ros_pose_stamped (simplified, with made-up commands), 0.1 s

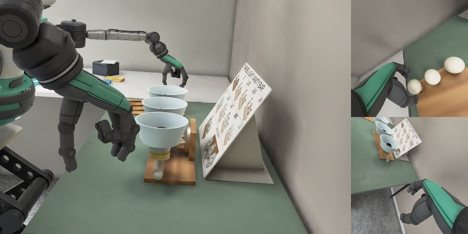R 424 -441 232, 1 -1 -100, 74 67 0, 62, tips 14 8 124, 23 85 125, 6 85 126, -10 40 66, -22 39 60. L 519 680 89, -1 0 -100, -98 -19 1, 56, tips 15 -12 124, 24 -83 126, 6 -82 125, -10 -40 66, -21 -39 60. Base. Camera 534 -945 457, 0 95 -30, 100 2 6
right_pose: {position: {x: 0.4239, y: -0.4412, z: 0.2324}, orientation: {x: 0.405, y: 0.914, z: -0.004, w: 0.005}}
right_gripper: {position: 0.0617}
right_thumb: {thumb_x: 0.0144, thumb_y: 0.0084, thumb_z: 0.1244}
right_index: {index_x: 0.0234, index_y: 0.0848, index_z: 0.1254}
right_middle: {middle_x: 0.0060, middle_y: 0.0852, middle_z: 0.1258}
right_ring: {ring_x: -0.0101, ring_y: 0.0405, ring_z: 0.0658}
right_little: {little_x: -0.0216, little_y: 0.0391, little_z: 0.0597}
left_pose: {position: {x: 0.5191, y: 0.6803, z: 0.0890}, orientation: {x: 0.772, y: -0.635, z: -0.003, w: 0.004}}
left_gripper: {position: 0.0556}
left_thumb: {thumb_x: 0.0149, thumb_y: -0.0118, thumb_z: 0.1242}
left_index: {index_x: 0.0237, index_y: -0.0827, index_z: 0.1256}
left_middle: {middle_x: 0.0063, middle_y: -0.0822, middle_z: 0.1250}
left_ring: {ring_x: -0.0096, ring_y: -0.0400, ring_z: 0.0661}
left_little: {little_x: -0.0214, little_y: -0.0394, little_z: 0.0596}
base: {forward: 0.0000, left: 0.0000, turn_left: 0.000}

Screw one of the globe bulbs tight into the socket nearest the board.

right_pose: {position: {x: 0.4240, y: -0.4410, z: 0.2323}, orientation: {x: 0.405, y: 0.914, z: -0.004, w: 0.005}}
right_gripper: {position: 0.0618}
right_thumb: {thumb_x: 0.0145, thumb_y: 0.0085, thumb_z: 0.1244}
right_index: {index_x: 0.0234, index_y: 0.0850, index_z: 0.1253}
right_middle: {middle_x: 0.0060, middle_y: 0.0854, middle_z: 0.1258}
right_ring: {ring_x: -0.0102, ring_y: 0.0408, ring_z: 0.0652}
right_little: {little_x: -0.0206, little_y: 0.0394, little_z: 0.0599}
left_pose: {position: {x: 0.5193, y: 0.6802, z: 0.0679}, orientation: {x: 0.772, y: -0.635, z: -0.002, w: 0.003}}
left_gripper: {position: 0.0479}
left_thumb: {thumb_x: 0.0149, thumb_y: -0.0158, thumb_z: 0.1242}
left_index: {index_x: 0.0237, index_y: -0.0777, index_z: 0.1256}
left_middle: {middle_x: 0.0063, middle_y: -0.0772, middle_z: 0.1250}
left_ring: {ring_x: -0.0096, ring_y: -0.0403, ring_z: 0.0655}
left_little: {little_x: -0.0211, little_y: -0.0394, little_z: 0.0590}
base: {forward: 0.0001, left: 0.0000, turn_left: -0.001}
